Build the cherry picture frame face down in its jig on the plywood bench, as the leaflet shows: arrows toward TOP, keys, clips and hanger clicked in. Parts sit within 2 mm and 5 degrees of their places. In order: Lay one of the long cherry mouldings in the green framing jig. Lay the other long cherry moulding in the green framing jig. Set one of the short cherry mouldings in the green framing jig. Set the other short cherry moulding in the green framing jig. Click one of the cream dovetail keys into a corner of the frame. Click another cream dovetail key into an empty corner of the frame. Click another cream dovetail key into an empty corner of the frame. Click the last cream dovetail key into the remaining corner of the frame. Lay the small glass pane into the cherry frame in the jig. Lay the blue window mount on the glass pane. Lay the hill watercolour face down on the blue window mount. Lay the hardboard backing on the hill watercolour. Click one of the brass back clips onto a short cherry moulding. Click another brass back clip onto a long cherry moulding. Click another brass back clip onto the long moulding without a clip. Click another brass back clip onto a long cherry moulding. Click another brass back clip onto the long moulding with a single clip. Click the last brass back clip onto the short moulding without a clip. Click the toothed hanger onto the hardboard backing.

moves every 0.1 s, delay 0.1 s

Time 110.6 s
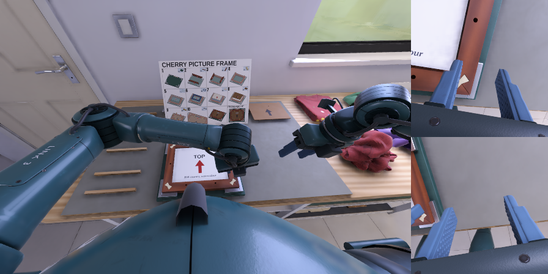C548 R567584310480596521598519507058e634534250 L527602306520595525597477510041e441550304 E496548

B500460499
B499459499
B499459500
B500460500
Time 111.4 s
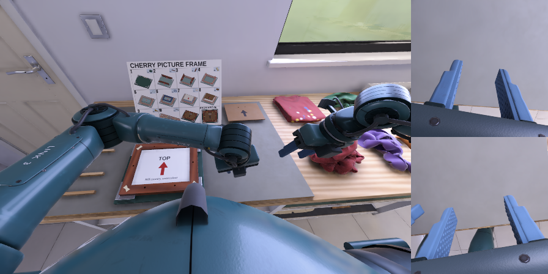C548 R567584310480596521598519507058e634534250 L527602306520595525597477510041e441550304 E496548

B500464500
B500466500
B500468500
B500470500
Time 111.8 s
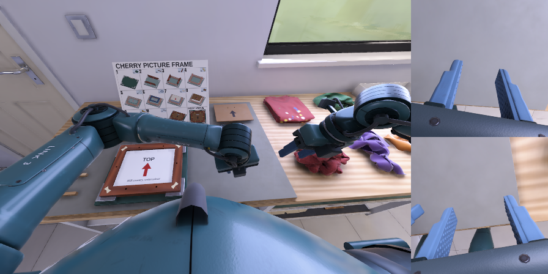C548 R567584310480596521598519507058e634534250 L527602306520595525597477510041e441550304 E496548

B500471500
B500473500
B500475500
B500478500
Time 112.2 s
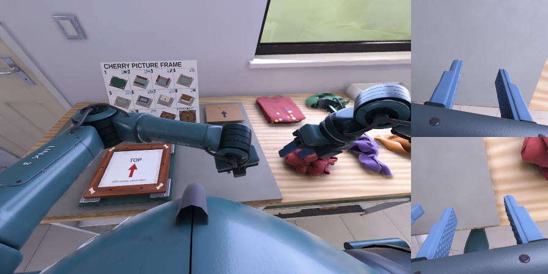C548 R567584310480596521598519507058e634534250 L527602306520595525597477510041e441550304 E496548

B500480500
B500483500
B500485500
B500488500
